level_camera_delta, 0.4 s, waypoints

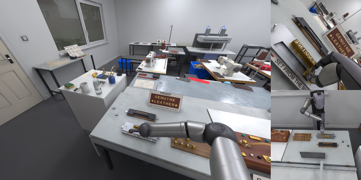R 70 627 389, 1 100 1, 30 -2 95, 6, tips 14 25 105, 14 49 106, 6 38 53, -9 36 47. Base. Camera 671, 0 57 82, 100 0 0

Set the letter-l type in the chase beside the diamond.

R498494500499493499494t501511497i501490497m500500500r500499500 B500500500
